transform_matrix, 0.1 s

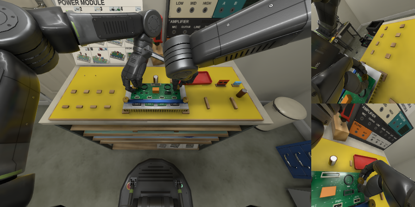R 482 -94 76, 0 1 -100, 85 -52 0, 17, tips 15 31 124, 24 63 126, 6 62 125, -10 43 56, -22 42 51. L 484 91 75, 0 0 -100, 86 -52 0, 17, tips 14 -31 124, 24 -62 125, 6 -62 125, -10 -42 56, -22 -42 51. Base. Head 0 45. Camera 180 -1 411, 54 0 -84, 0 -100 0
right matrix: 0.521 0.853 0.002 0.482 0.853 -0.521 0.008 -0.094 0.008 -0.002 -1.000 0.076; gripper: 0.017; thumb: 0.015 0.031 0.124; index: 0.024 0.063 0.126; middle: 0.006 0.062 0.125; ring: -0.010 0.043 0.056; little: -0.022 0.042 0.051
left matrix: 0.515 0.857 -0.002 0.484 0.857 -0.515 0.001 0.091 0.000 -0.003 -1.000 0.075; gripper: 0.017; thumb: 0.014 -0.031 0.124; index: 0.024 -0.062 0.125; middle: 0.006 -0.062 0.125; ring: -0.010 -0.042 0.056; little: -0.022 -0.042 0.051
base: 0.000 0.000 0.000
head: 0.000 0.785

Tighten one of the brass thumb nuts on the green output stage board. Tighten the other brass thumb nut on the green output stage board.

right matrix: 0.502 0.865 0.001 0.482 0.865 -0.502 0.000 -0.093 0.001 0.001 -1.000 0.077; gripper: 0.003; thumb: 0.016 0.031 0.124; index: 0.024 0.062 0.126; little: -0.021 0.042 0.051
left matrix: 0.499 0.866 -0.003 0.484 0.866 -0.499 0.002 0.091 0.000 -0.004 -1.000 0.075; gripper: 0.014; ring: -0.010 -0.043 0.056
